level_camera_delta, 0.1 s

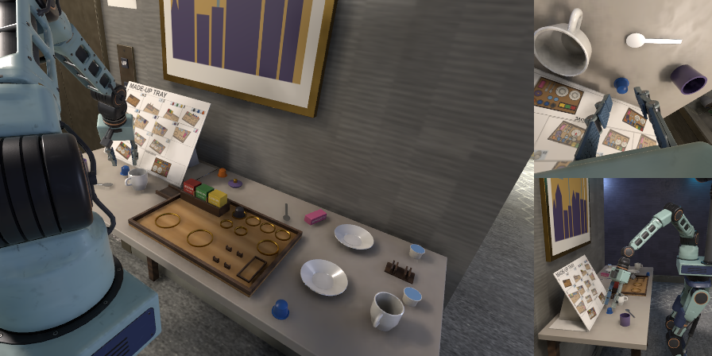R -449 464 931, -13 91 40, -95 0 -31, 51. Base. Camera 521, 5 46 89, 99 -10 0

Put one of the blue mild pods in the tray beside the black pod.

R499515500500500500500
